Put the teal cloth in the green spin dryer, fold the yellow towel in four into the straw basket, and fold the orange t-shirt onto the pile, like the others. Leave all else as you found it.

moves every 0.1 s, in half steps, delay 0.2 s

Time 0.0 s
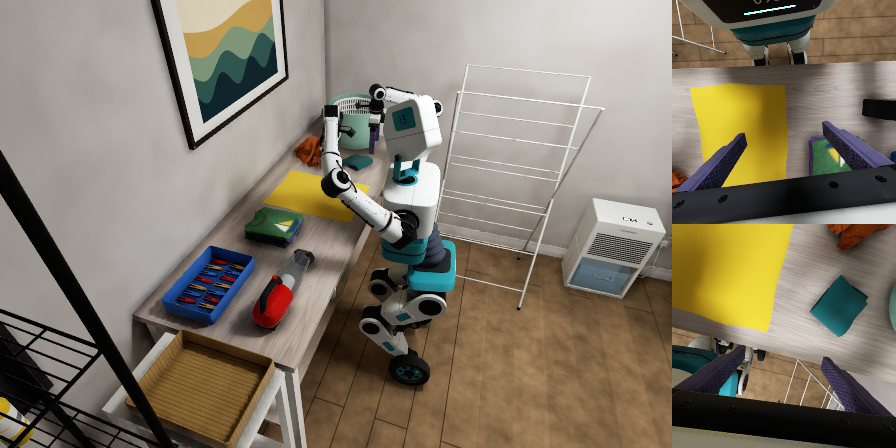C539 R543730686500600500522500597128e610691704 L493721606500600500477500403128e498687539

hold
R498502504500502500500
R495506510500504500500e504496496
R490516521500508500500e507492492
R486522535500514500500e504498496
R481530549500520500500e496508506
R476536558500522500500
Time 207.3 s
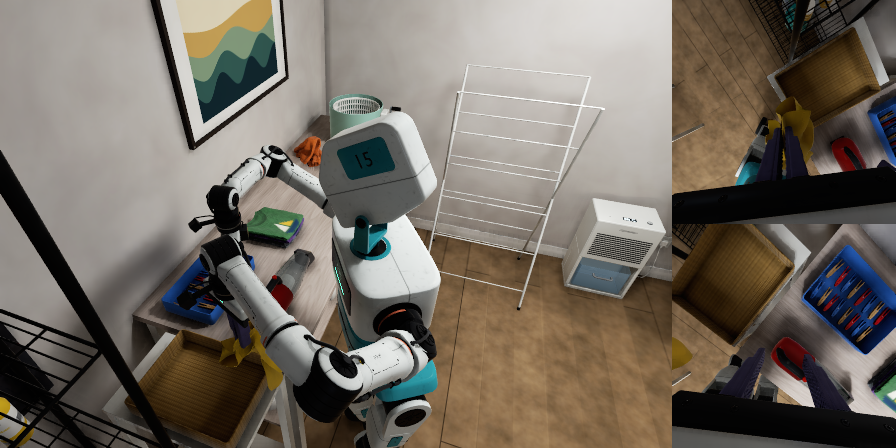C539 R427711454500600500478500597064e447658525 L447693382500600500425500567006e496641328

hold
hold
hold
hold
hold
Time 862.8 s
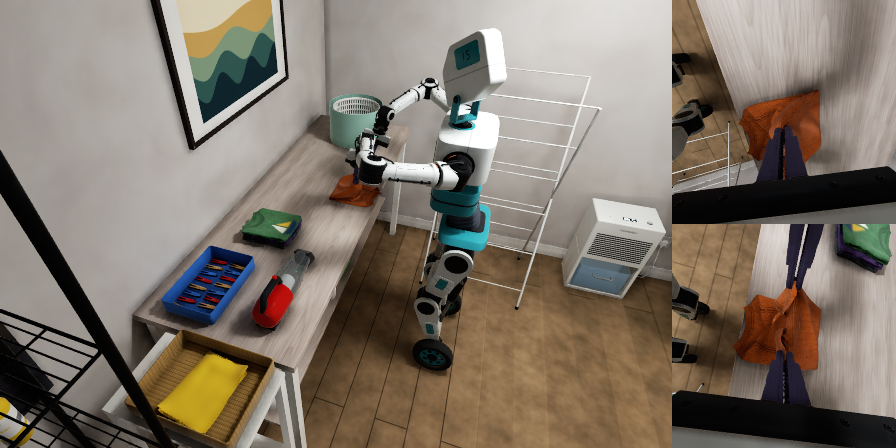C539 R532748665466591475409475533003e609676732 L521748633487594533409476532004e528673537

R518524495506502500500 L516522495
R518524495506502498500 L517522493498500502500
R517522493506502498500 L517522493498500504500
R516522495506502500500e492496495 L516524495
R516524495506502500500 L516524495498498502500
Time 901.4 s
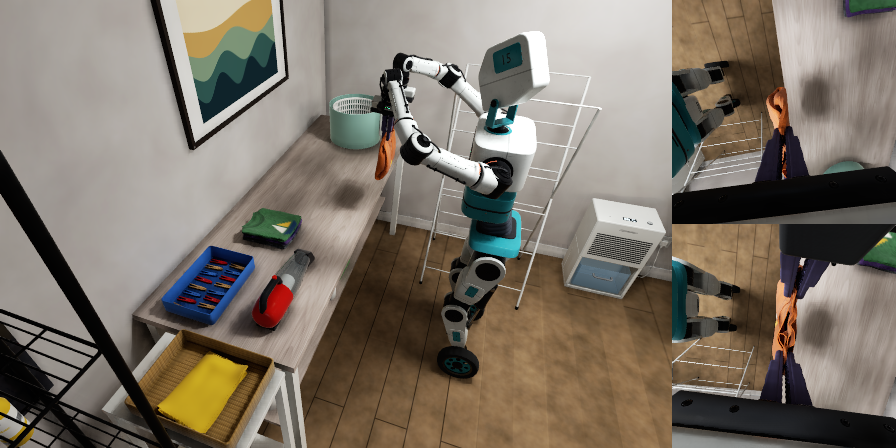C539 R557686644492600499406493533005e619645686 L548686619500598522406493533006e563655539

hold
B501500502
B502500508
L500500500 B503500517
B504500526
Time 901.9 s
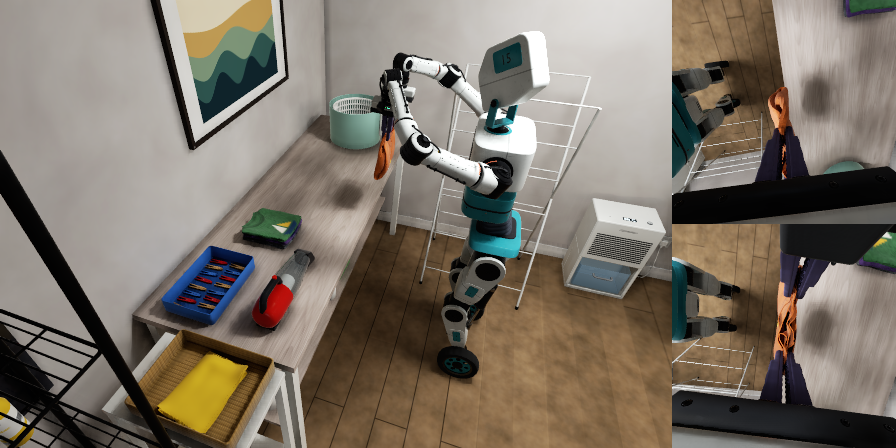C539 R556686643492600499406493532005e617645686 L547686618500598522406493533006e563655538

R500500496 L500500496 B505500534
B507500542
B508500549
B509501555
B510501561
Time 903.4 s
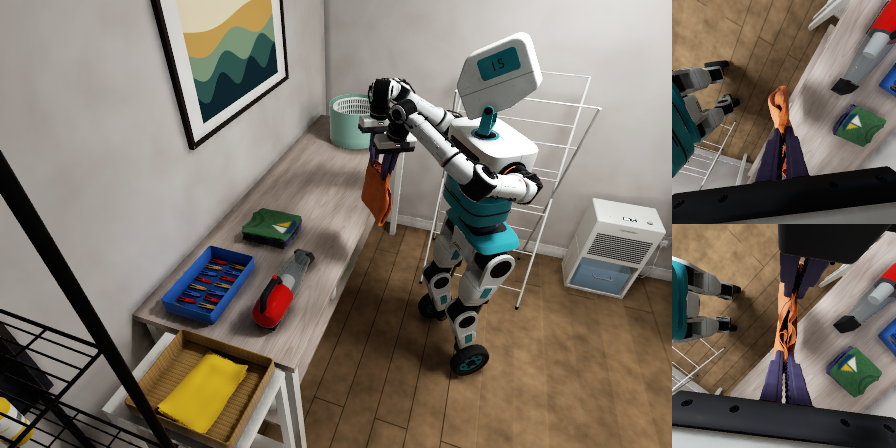C539 R532686562495600495406494466005e552645631 L542686537486597518406493466006e607655484

B512500574
B511501570
B511501565
R500500500 L500500500 B510501559
B508500553
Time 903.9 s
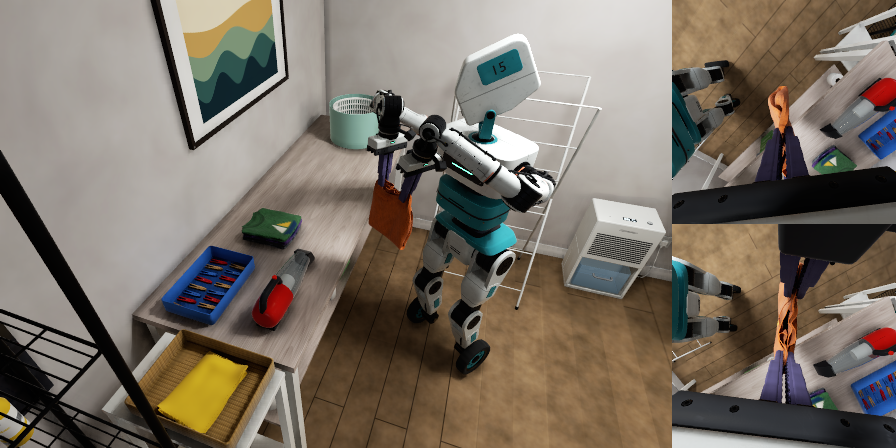C539 R540686525497600494421493439005e539645600 L557686504481597513421493439006e632655473

B507500547
B506500539
R500500502 B505500531
L498500500 B504500523
B503500515
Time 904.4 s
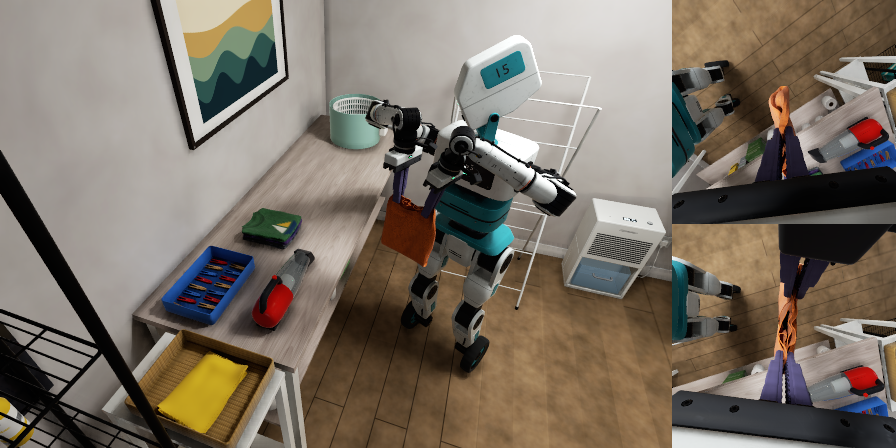C539 R549686507498600493432493427005e536645580 L569686489480597510432493427006e649655470

R498500502 L498500504
B506500501
B516500500
B529500500
B541500500
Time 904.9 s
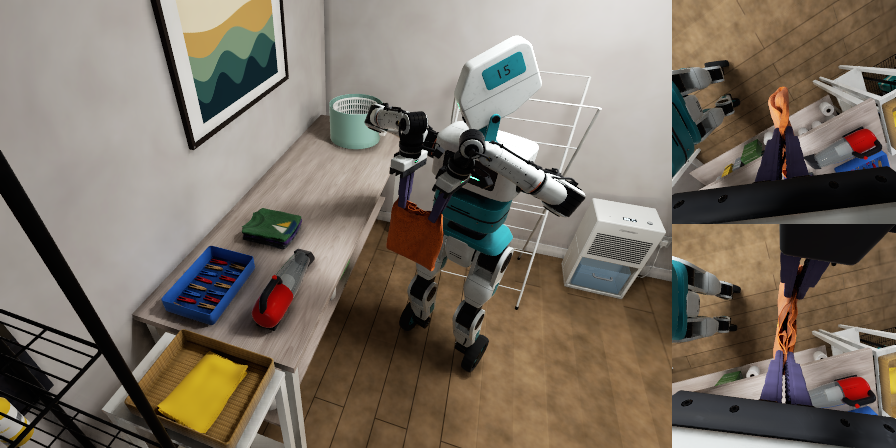C539 R550685503498600493434493425005e533645575 L570685485479597508434492425006e649655468

R496502496 B551500500
B557500500
B561500500
B563500500
B563500500
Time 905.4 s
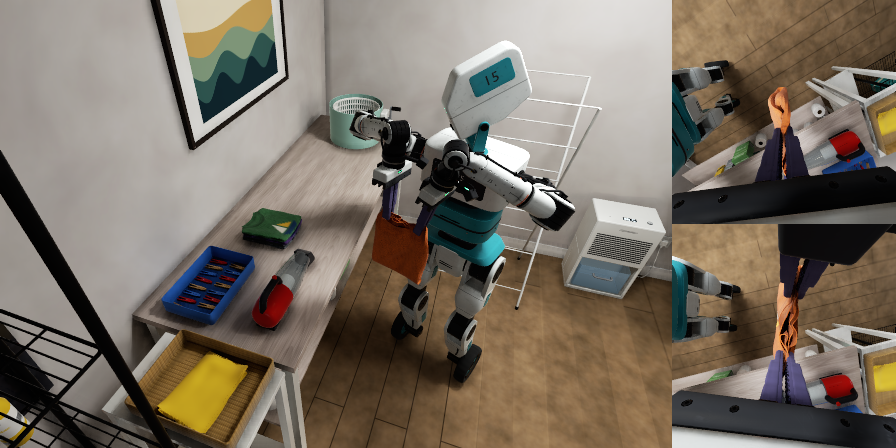C539 R533686483498600493434493425005e515645554 L553686466479597509434493425006e630655447

B559500500
B553500500
B545500500
B535500500
B522500500
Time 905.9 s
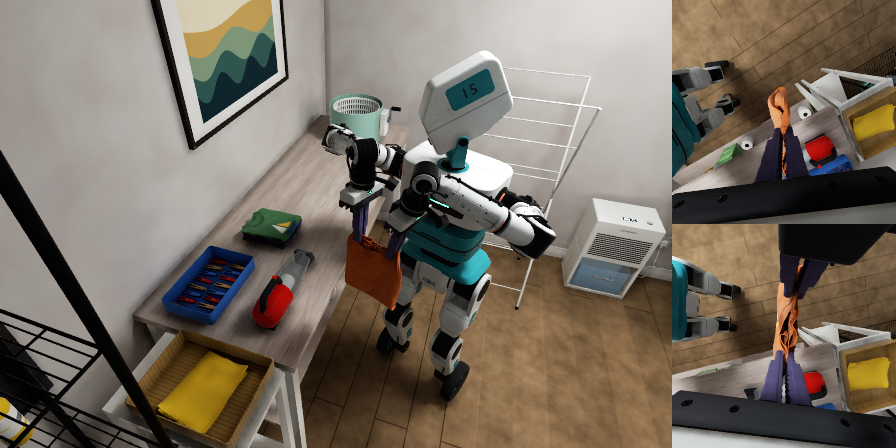C539 R511686459498600493434494425005e494645531 L532686442480598509434493425006e610655424

B510500500
B502500497
B501500490
B502500481
B505500473
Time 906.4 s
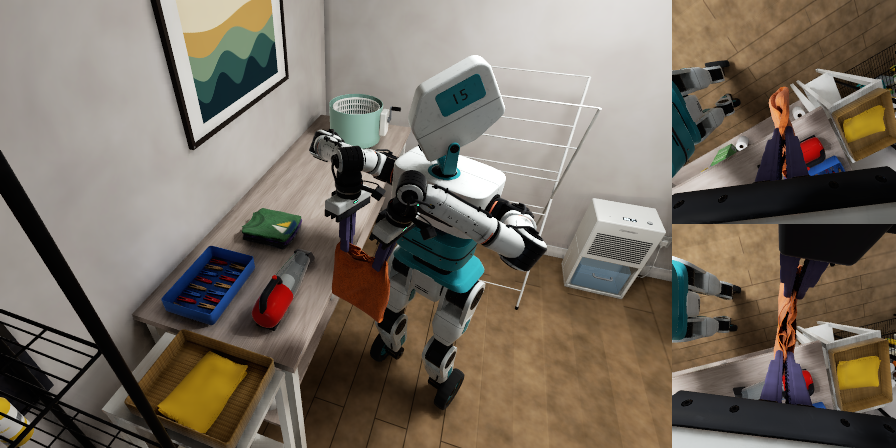C539 R505685454498600493433493426005e490645527 L525685437480597509433493426006e604655420

R496500502500502500500 B506500465
L498500500500502500500 B508500457
R500500502 B508500450
L498500502 B509500443
B510499437
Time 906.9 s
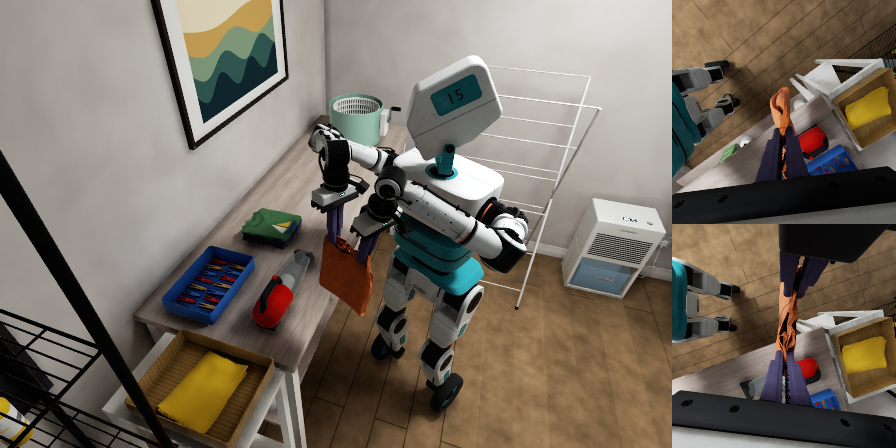C539 R494685464497600493424493435005e488645541 L511686444481597512424493435006e585655417

B511499432
R498500502 B512499428
B512499424
B512499422
B513499420
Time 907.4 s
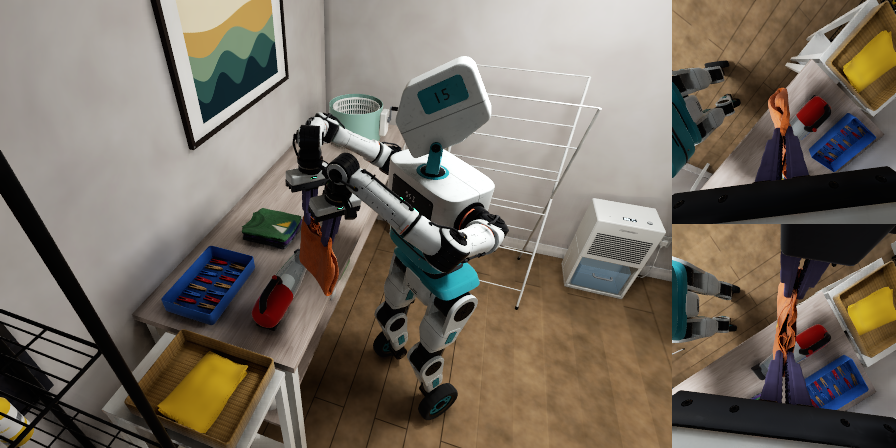C539 R473686492495600494409493459005e488645565 L484686467485597516409493459006e550655420

L500498502 B513499418
B513499418
B513499419
B513499420
B512499423
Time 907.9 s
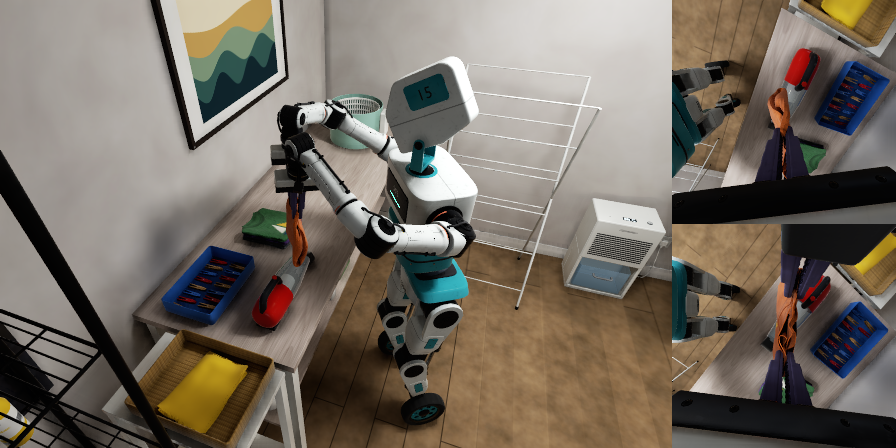C539 R461686523494600496401493485005e497645592 L465686497490598520401493485006e512655435

B511500426
B511500430
B511499435
B510499442
R500500500 L500500500 B508500448
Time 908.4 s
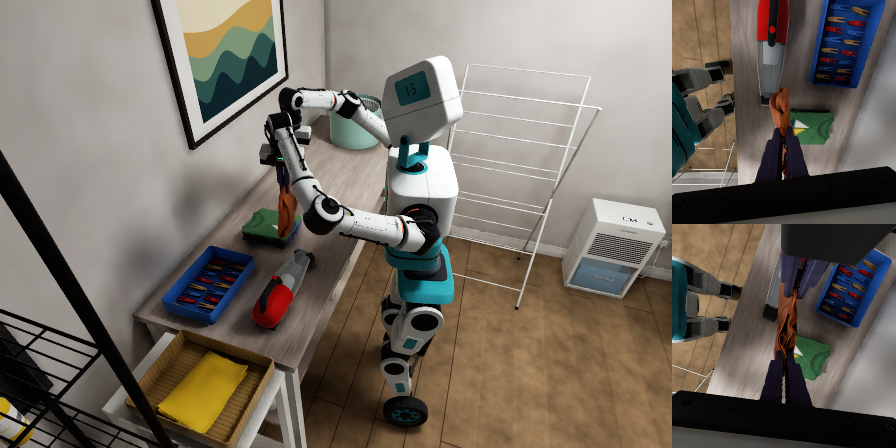C539 R458686557493600498401493514005e511645613 L454685530496598522401493514006e483655458

B507500454
L502500496 B506500462
B505500470
L498500498 B503500478
R500500498 B502500486
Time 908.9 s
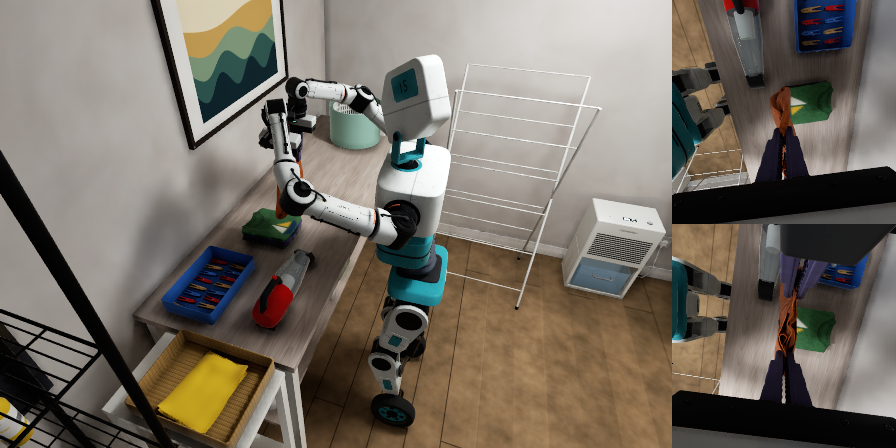C539 R461686578492600499405493531005e522645622 L453686552500598522405493531006e469655474

R500498496
L500500498
hold
R500500500
hold
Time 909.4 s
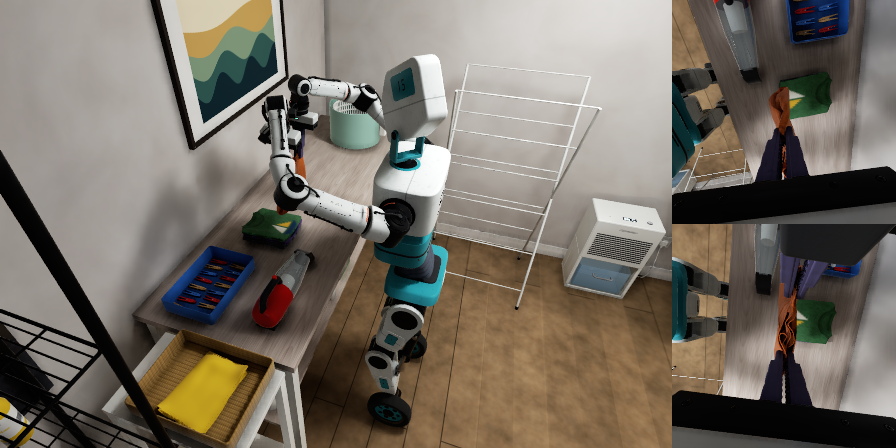C539 R462686582493600499406493534005e524645623 L453686556501597522406493534006e468655476

hold
hold
hold
hold
hold
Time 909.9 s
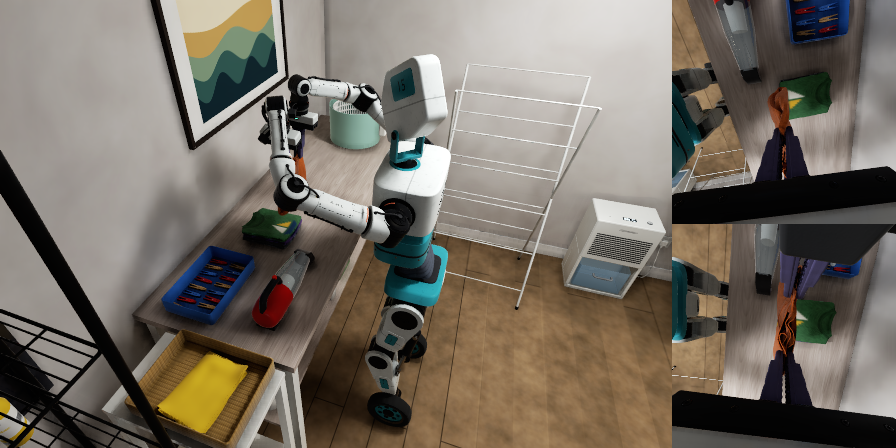C539 R462686582492600499406493534005e524645623 L453686556501597522406493534006e467655477

hold
hold
hold
hold
B504500500
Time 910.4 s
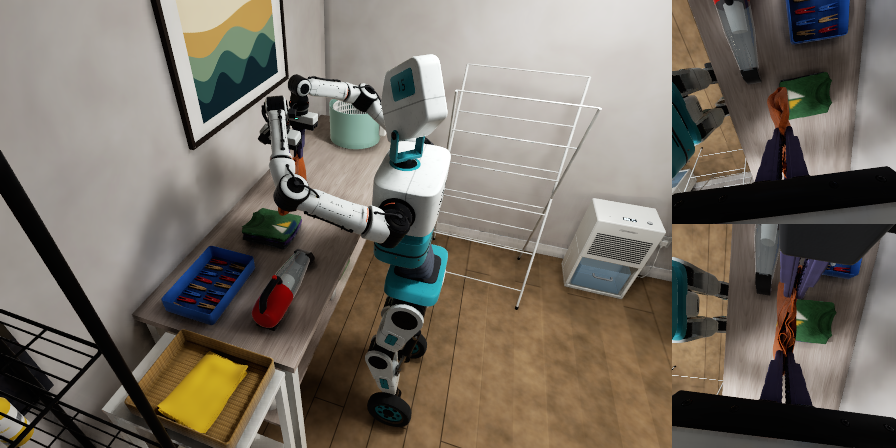C539 R462686582492600499406493534005e524645623 L453686556501597522406493534006e467655477

B516500500
B530500500
B536500500
B530500500
B515500500
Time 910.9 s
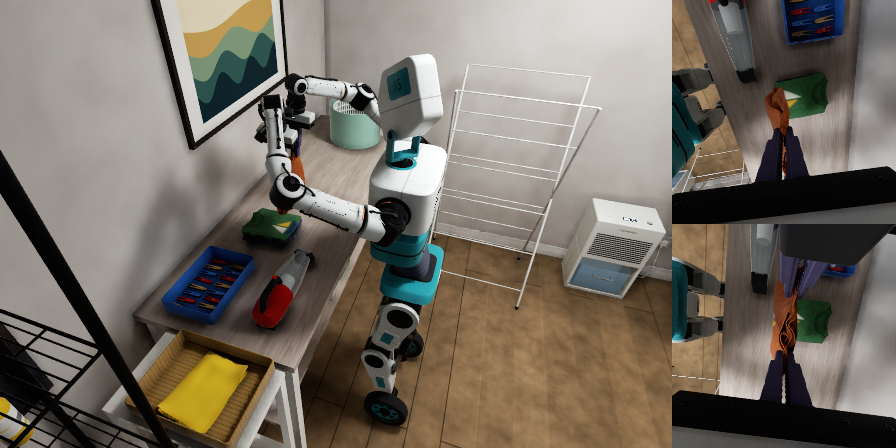C539 R454685585492600500406493534005e514645627 L445685559500597522406492534006e458655480

hold
hold
hold
hold
hold
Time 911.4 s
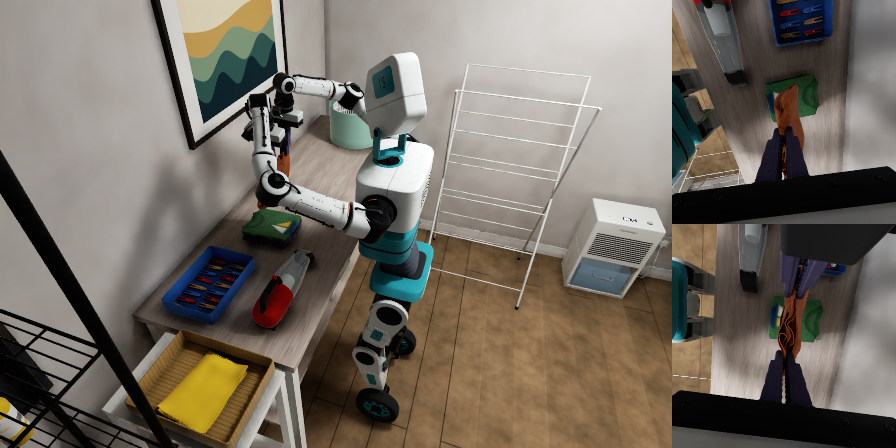C539 R449685586492600500406493534005e511645628 L440685561500597522406493534006e454655481

hold
hold
hold
hold
hold
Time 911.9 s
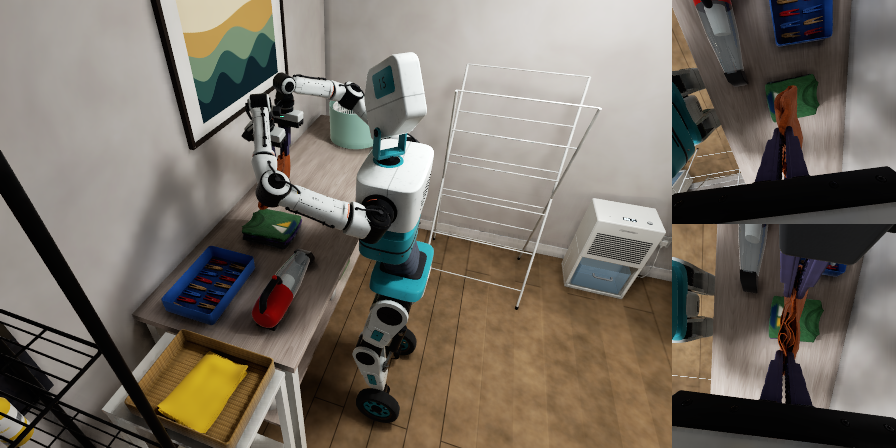C539 R448686587492600499406493534005e511645628 L439686561501597522406493534006e454655481

R500502500 L502502500
R502506500500500500509 L502506500
R502510500 L500510500500500498500
R502514498498500498500 L502514498
R504520498498500496500 L504520498498500498500
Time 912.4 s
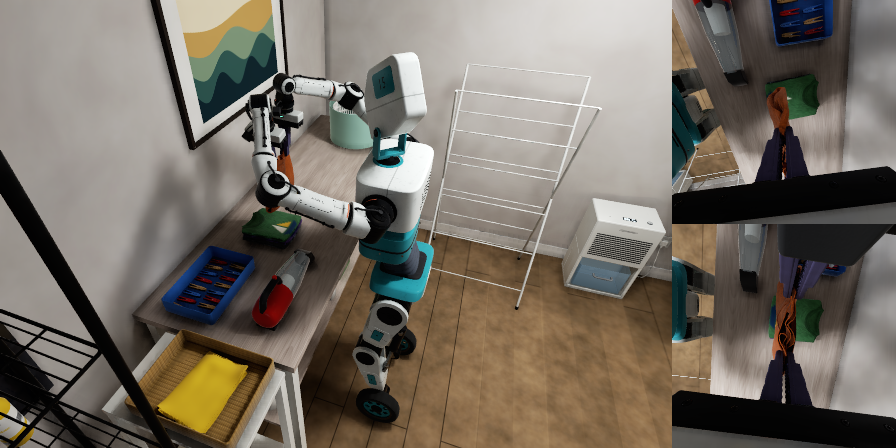C539 R449686587492600500406493534005e511645629 L440686561501597522406493534006e454656481

R504526498498500496506 L504526498498500496500
R504530500 L506530498498500496500
R506534498498500496505 L506534498498500496500
R508538499498500494500 L506538498498500496500
R508540499498500494490 L508540499498500494500
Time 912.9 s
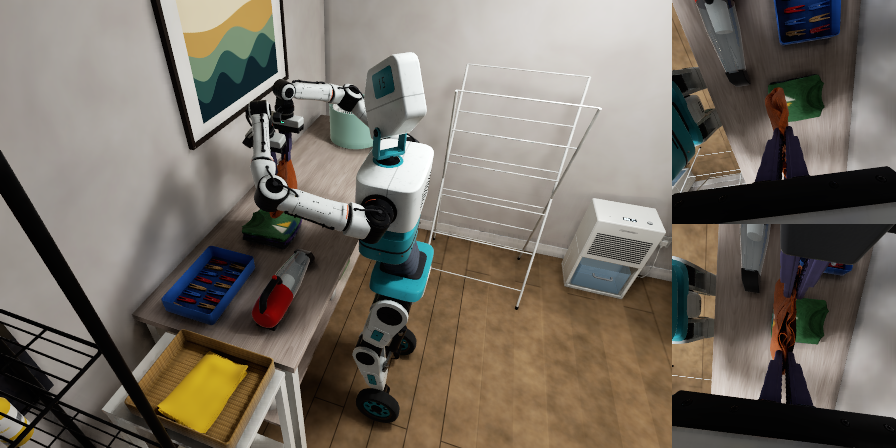C539 R450694586496600498406497534006e510649631 L441694561504598521406497534006e452660480

R508542499498500496500e497516512 L508542499498500494500
R508542499498500496500e499514512 L508542499498500494500
R508540499496500494500e497516510 L508540497498500496500
R506536498 L506536496498502496500
R506530498498502496500 L504530498498502496500
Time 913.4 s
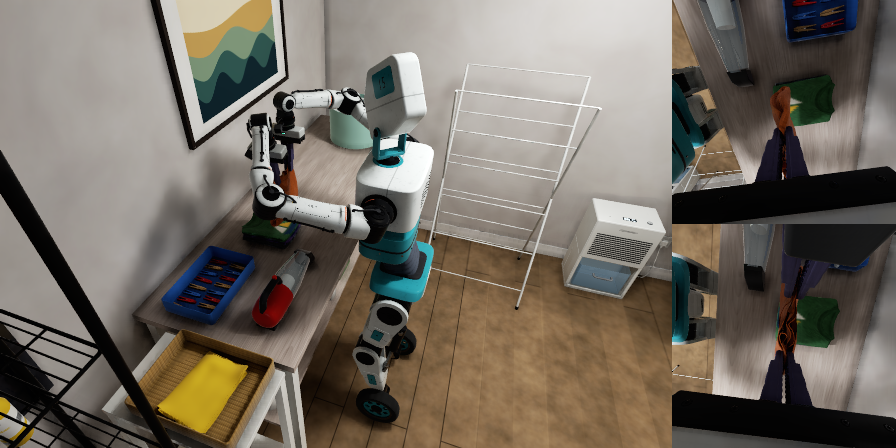C539 R452705586501600496406502533005e509654635 L443705560508598520406501533006e450666478

R506526498 L506526500498500496500
R504522498498500496500 L504522500e498506500
R502516500 L502516498498500498500e500500496
R502512500 L502510498
R502508500 L502506500
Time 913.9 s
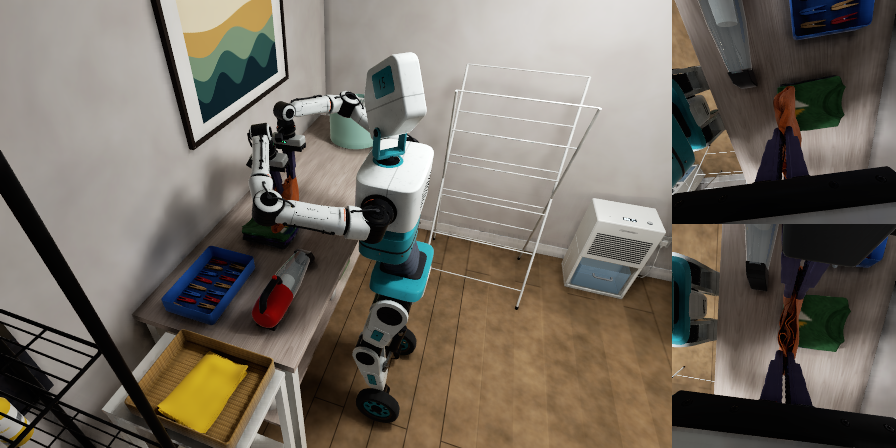C539 R453712585504600495406505534005e508657636 L444712560511598518406505534006e450669477

hold
hold
hold
hold
hold
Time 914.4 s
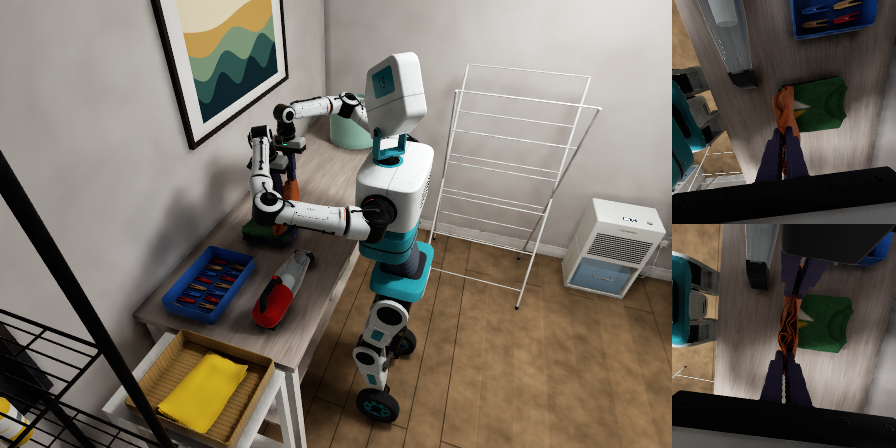C539 R453713586504600495406505534005e508658637 L444713560512598518406505534006e449669477

hold
hold
R502498498 L502500498
hold
hold
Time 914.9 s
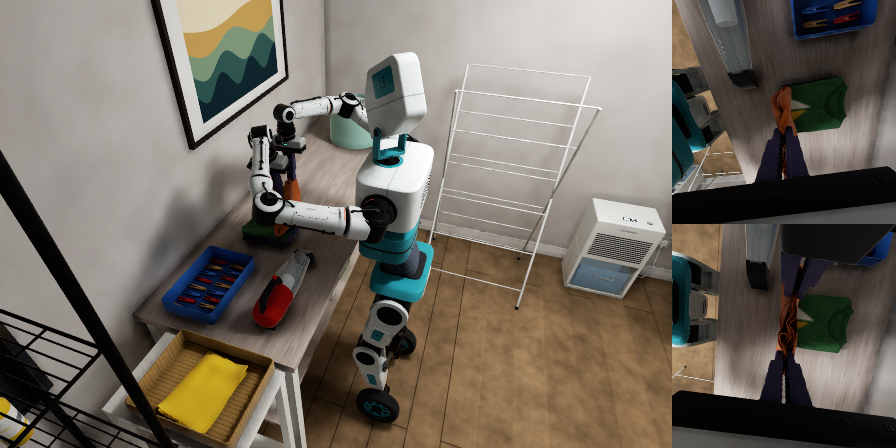C539 R453713586504600495406505534005e508657637 L444713560512598518406505534006e449669477

hold
hold
hold
hold
hold
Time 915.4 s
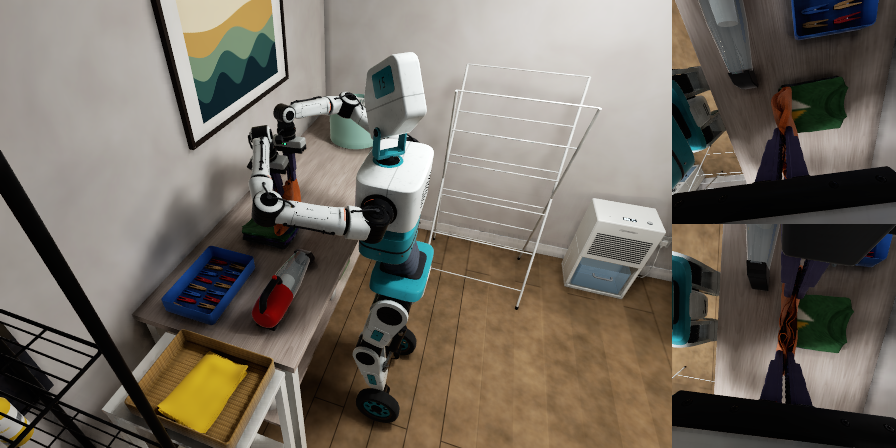C539 R454713585504600495406505534005e508657637 L445713560512598518406505534006e449669477

hold
hold
hold
R504504498500500500508 L504502498
R508508497500500500490 L508506499
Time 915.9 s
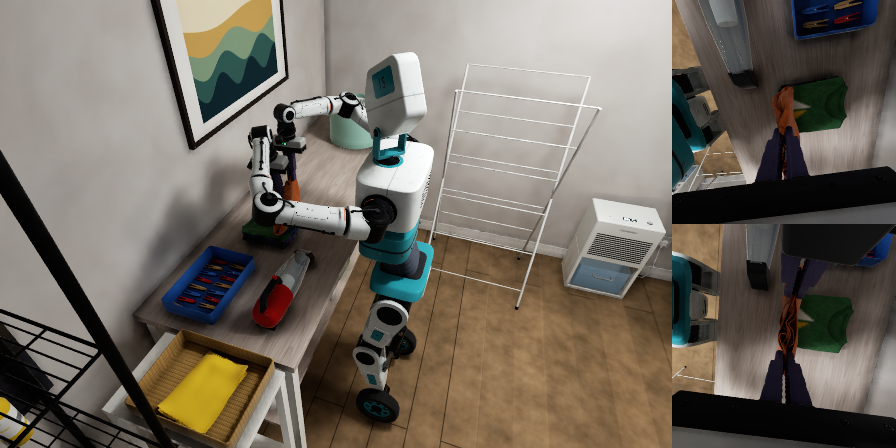C539 R454713585504600495406505534005e508657637 L445713560512598518406505534006e449669477

R512510497 L514510497
R516512497500500498500 L516512495500500498500
R516514495 L517514493
R512516495 L512516495
R506520496498500498500 L506520498500500498500
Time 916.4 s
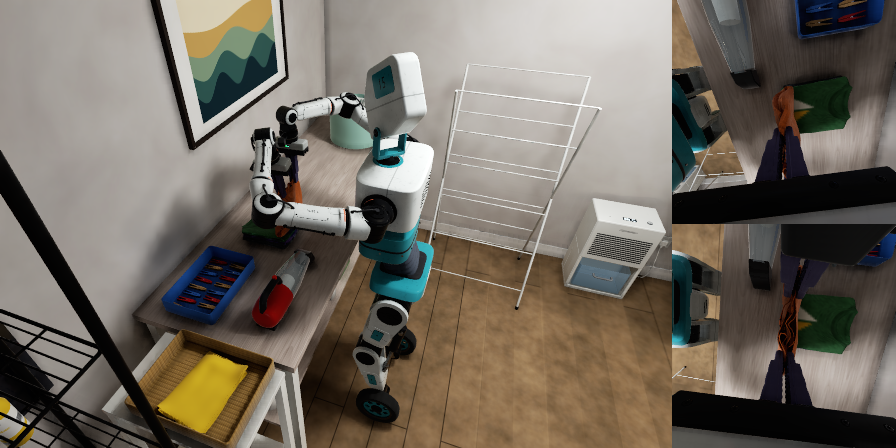C539 R457715584504600495406505533005e509658638 L448715559512598518406505533006e449670475

R500522500498500496500 L500520500498500496500
R494520504 L494518502
R490514503498500496500 L490516503498502496500
R486510505498500496500 L486512505498500496500
R481510507498500496500 L481510507498500496500
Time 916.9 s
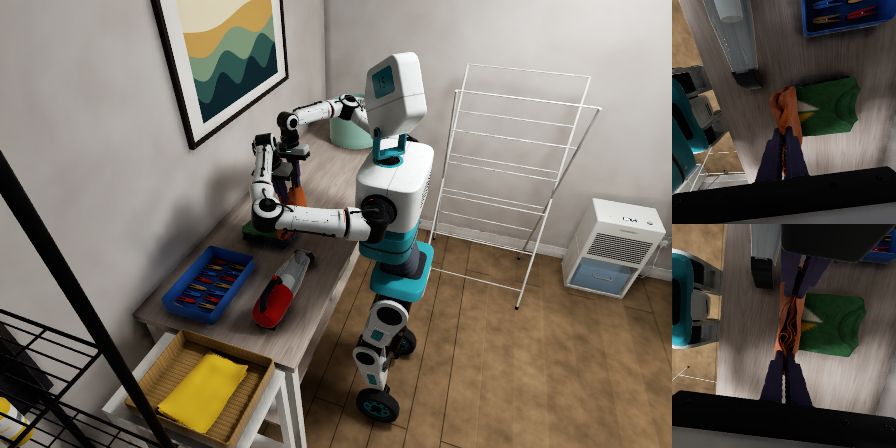C539 R457721584506600494406508533005e508662639 L448720559514597517406508533006e449673475

R479508507498500496500 L479508507498500496500
R479508507498502496500 L481508507498500496500
R481508507498502496500 L481508507498500496500
R481508507500500496500 L481508507498500496500
R481508507500500496500e489500483 L479506507498500496500
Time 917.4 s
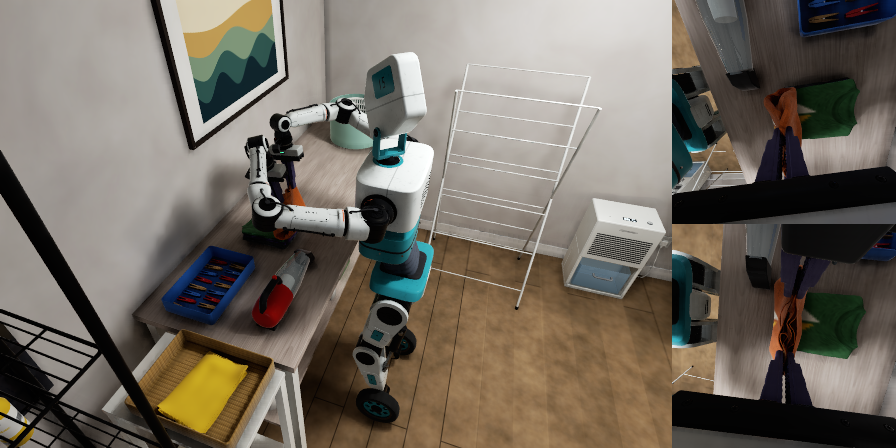C539 R452723586510599492407512533005e504664636 L443723560518597516407512533006e448675479

R479508507498500496500 L479508507
R479506507 L481508507500500498500
R481508507500500498500 L481508509500500496500
R479508507500500496500 L479508507498500496500
R479510509 L479508507
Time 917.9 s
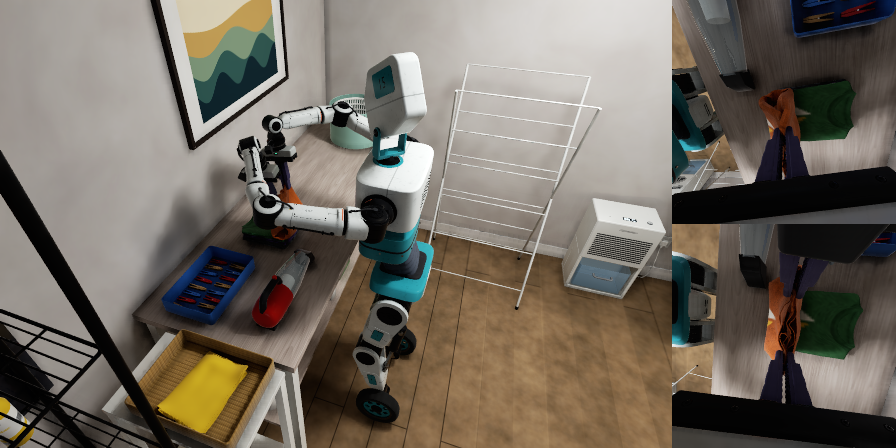C539 R446725588514599491407516533005e501666632 L437725563522596515407516533006e448676484

R479510509498500498500 L479508507498500498500
R481508507498500498500 L481508507
R482508505498500496500 L481508509500500498500
R481508507 L481508507500500496500
R484506505500500498500 L484506505
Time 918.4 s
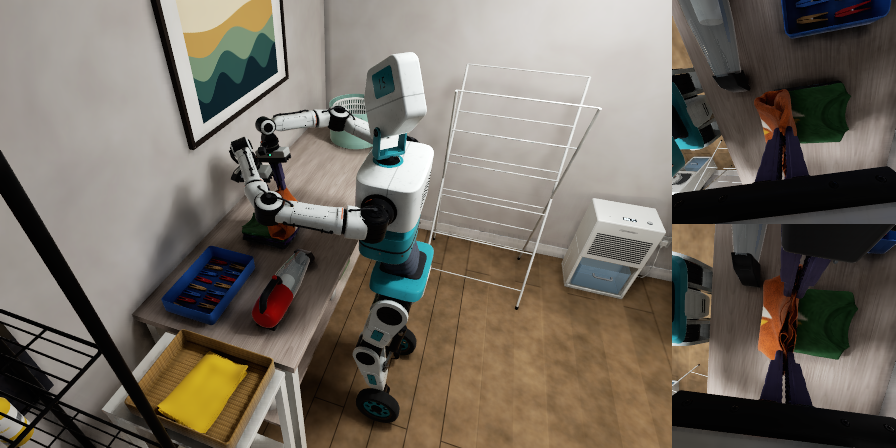C539 R441727590517598490407519533005e498669626 L432727564524596513407519533006e448677490

R488504505 L488504505
L494502502498500500500
L498502500
hold
hold
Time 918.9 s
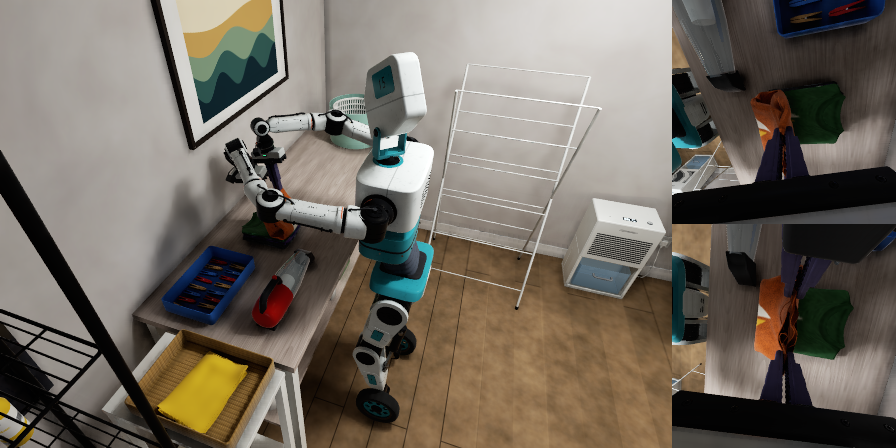C539 R438729591518598490408520532005e496670623 L429729565526596513408521533006e449678493

R500500500500500498500
hold
hold
hold
hold
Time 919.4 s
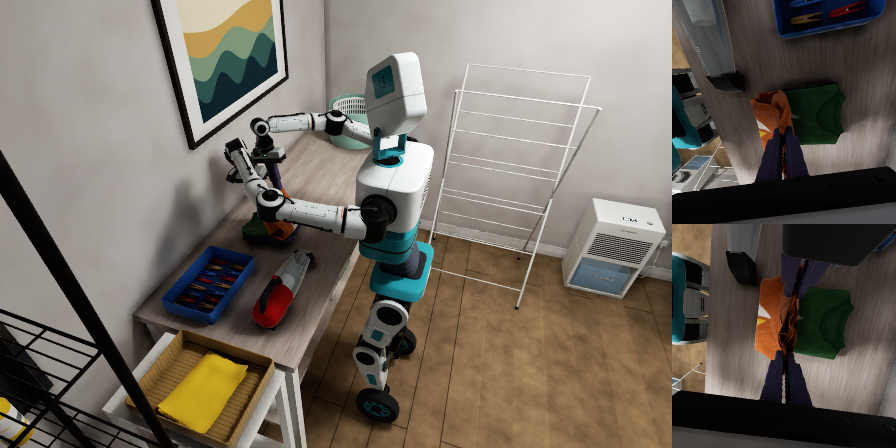C539 R438729591519598490408521532005e496670623 L429729566526596513408521533006e449678493

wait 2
R498500500 L498500500
R494502502500502500508 L494502502
R490506503 L490504503
R486508505500500502490 L486508505502500500500
R481508507 L481510507502500502500
R479508507500500502500 L479508507
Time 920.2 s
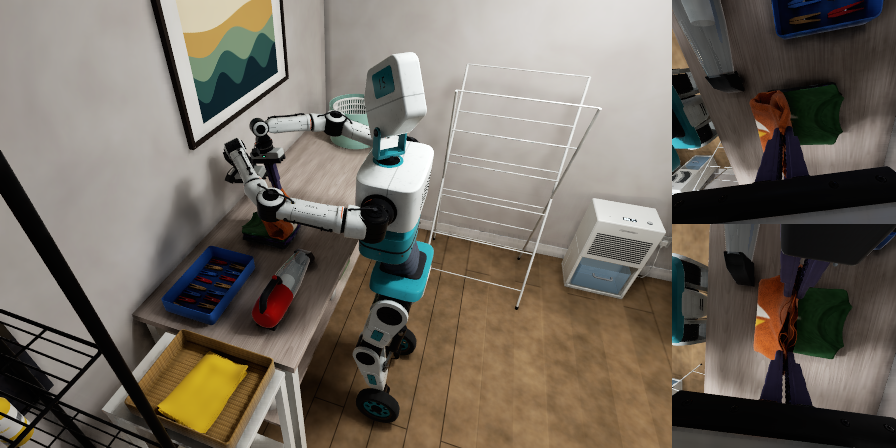C539 R437730591518598490408521533005e495671621 L427729566526596513408521533006e449678495

R477508506 L479508509500502502500
R477508508502502504500 L477510508502502504500
R479510507 L477512506
R481512507 L479512507
R481516507502500504500 L481514507502500504500
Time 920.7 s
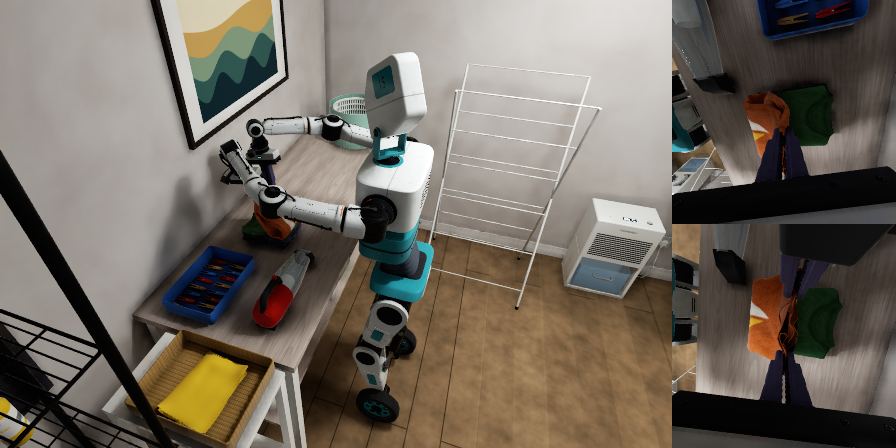C539 R431732593516598491408518534005e493673616 L422732568524596514408518534006e450679500

R483518507 L483516507
R486518505502500504500 L486518505502500504500e502498502
R484518505502500504500 L486520505502500504500e502500500
R484520505502500504500 L484518505502498506500
R486520505502500504500 L486520505
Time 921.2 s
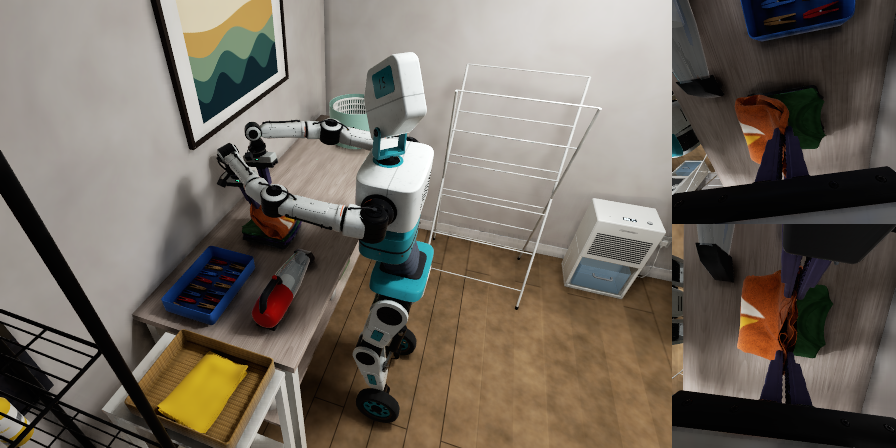C539 R426736595513599492407515534005e491676612 L417736570521597515407515534006e450680502

R486520505502500504500 L486520505502500504500
R486520505502500504500 L486520505502500504500
R486518505502500504500 L486518505502500504500
R488514505502500504500 L490516505502500504500
R492510503 L494510504
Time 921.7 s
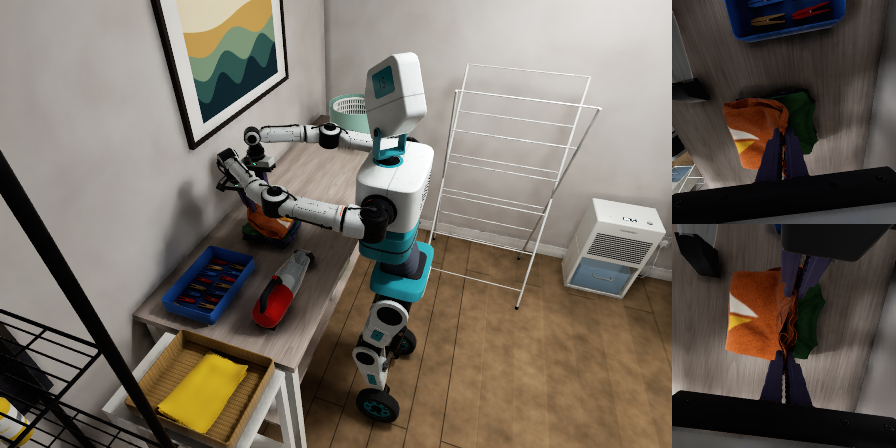C539 R422742596509599493406511533005e491679609 L413742571517597517406511533006e451682504

R494508502500502502500 L494506502500500502500
hold
hold
hold
R500502500500500500509 L498502500
